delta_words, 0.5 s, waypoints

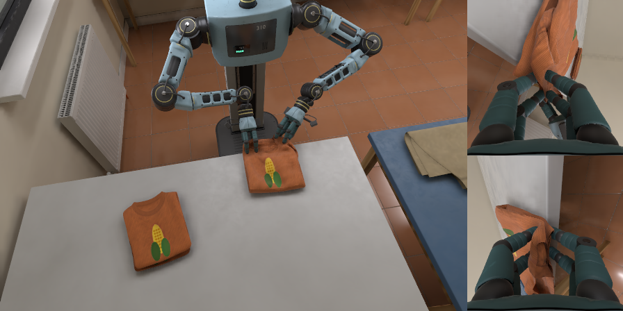R 11 947 621, 11 62 -78, -9 79 61, 7, tips 19 -14 130, 19 9 128, -19 10 129, -19 -13 130. L 134 920 655, -56 47 -68, -30 -88 -36, 0, tips 19 5 132, 19 -11 132, -19 -6 133, -19 8 132. Base. Camera 1753, -5 84 53, 100 6 0

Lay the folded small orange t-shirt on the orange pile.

R left 1 up 2 away 6 tipnear 3 close 7t500507498i500494498m500494498r500510496 L away 6t500471480i500543467m500542465r500460468 B500500500
